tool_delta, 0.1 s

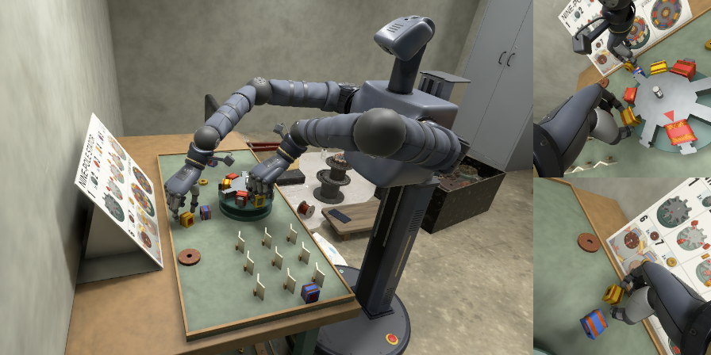R -184 580 799, 1 100 0, -59 0 -81, 26, tips 15 18 124, 15 75 126, 6 43 74, -10 40 66, -21 39 59. L 27 528 838, -2 100 1, 88 2 47, 15, tips 15 -26 124, 15 -67 125, 7 -45 63, -10 -42 56, -22 -42 51. Base. Camera 628, 4 48 87, 100 -9 0

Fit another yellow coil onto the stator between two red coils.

R501500501500500500501t500500500i500500500m500500500r500500500l500500500 L510500500500500500485t502481494i503520494m500500500r500500500l501500500 B500500500
